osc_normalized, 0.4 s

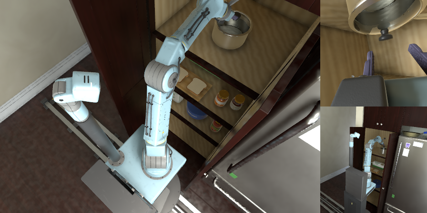R 680 79 1428, 75 -30 -59, 37 93 0, 72. Base. Camera -108 -173 2069, 34 30 -89, 65 -76 -1

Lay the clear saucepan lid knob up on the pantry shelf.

[0.229, -0.057, -0.169, 0.000, 0.000, 0.000, -0.67, 0.000, 0.000, 0.000]
